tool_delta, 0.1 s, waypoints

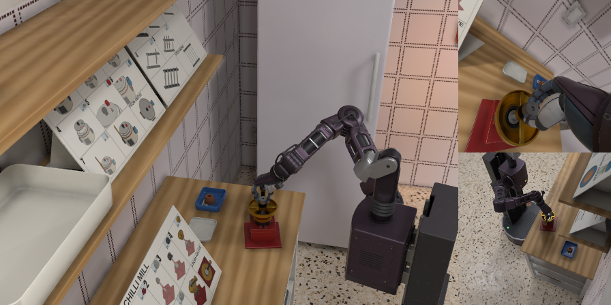R 88 1110 1456, 0 100 1, -87 -1 50, 21, tips 12 21 104, 20 55 105, 5 55 105, -8 35 48, -18 34 43. Base. Camera 1281, -1 53 85, 100 3 0

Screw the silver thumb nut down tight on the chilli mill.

R500501500500500500486t502512497i499495498m500492497r500500500l501499501 B500500500
